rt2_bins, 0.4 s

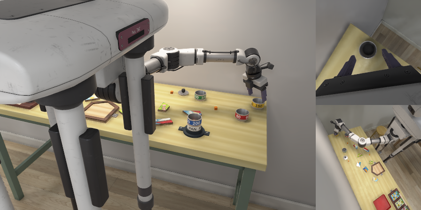R 775 -476 71, 26 -25 -93, -66 -75 1, 77. Base. Camera -456 -431 663, 81 31 -49, 35 -94 -1

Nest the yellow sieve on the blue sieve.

0 137 121 116 128 128 128 76 128 128 128
